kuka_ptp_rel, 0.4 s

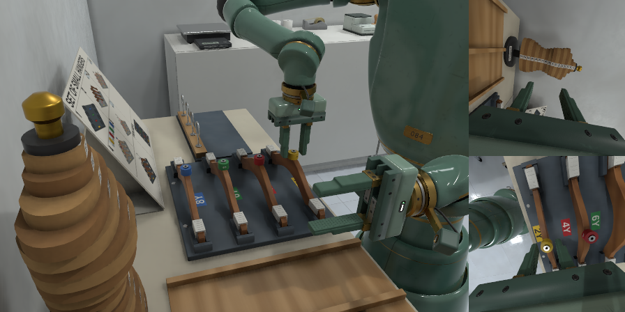R joints 82 47 -101 130 98 -96 45, 332 -173 103, -1 0 -100, 93 -36 -1, 33. L joints 38 37 -68 111 -35 -52 15, 540 78 189, 93 -36 0, 0 1 100, 52. Torso joints 355. Base. Camera 869 322 487, -53 -70 -49, -80 60 0

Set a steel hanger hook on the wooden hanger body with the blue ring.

R: PTP_REL {A1 2.73, A2 4.44, A3 1.22, A4 1.77, A5 3.37, A6 -0.68, A7 -3.04}
R: GRIP(30.4)
